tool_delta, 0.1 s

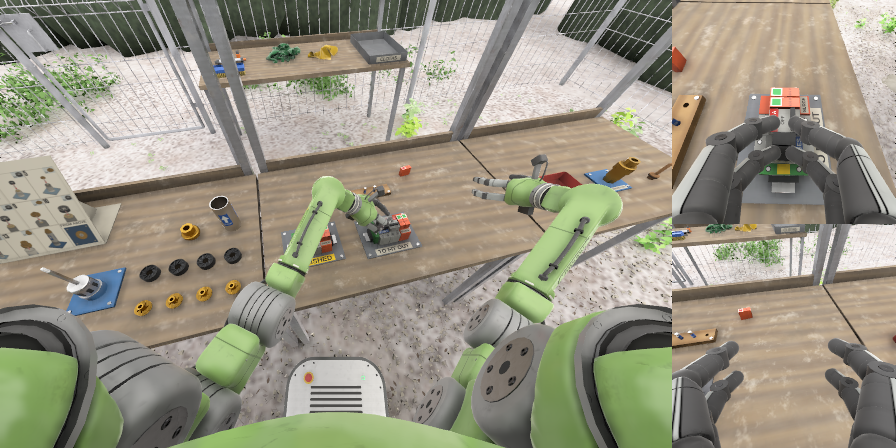R 469 486 490, -7 57 82, 100 0 9, 93, tips 18 -55 147, 18 54 147, -18 54 147, -18 -55 146. L 154 598 446, 69 70 19, 24 2 -97, 8, tips 18 12 146, 18 -12 147, -18 -11 146, -18 10 146. Base. Head 0 54. Camera 697, 0 81 58, 100 0 0

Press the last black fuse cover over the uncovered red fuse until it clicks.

R501500501500500500501t500500500i500500500m500501500r500499501 L505494488502502497501i500500500m500494503r500510504 B500500500
